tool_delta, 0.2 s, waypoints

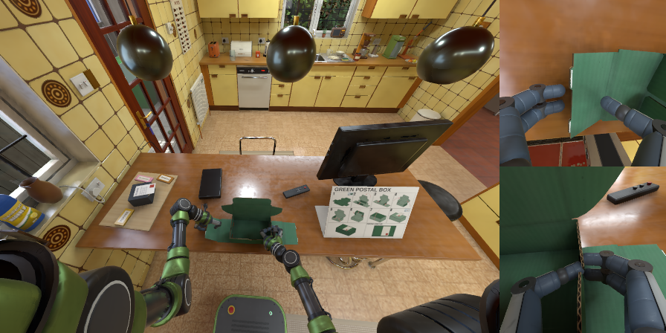R 116 894 370, 5 52 86, 100 -1 -5, 0, tips 0 -6 128, 12 7 130, -12 8 130. L -216 907 372, 14 99 -1, 99 -14 -5, 45, tips 0 32 129, 12 -30 131, -12 -31 131. Base. Camera 927, 0 74 68, 100 0 0

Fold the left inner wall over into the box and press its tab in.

R499500501500501500500t500515489i500484487m500487494 L499519497493500500490t500495500i500506500m500505500 B500500500
